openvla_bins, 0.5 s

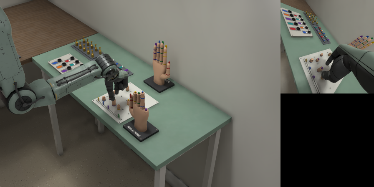R -113 3 1651, 0 80 60, 32 -57 76, 14, tips 19 33 148, 20 79 150, 8 53 90, -13 48 80. Base. Camera 1066, 0 -80 -60

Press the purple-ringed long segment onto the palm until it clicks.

124 130 136 128 126 127 29 128 128 128 128 128 128 128 128 128 128 128 128 128 128 128
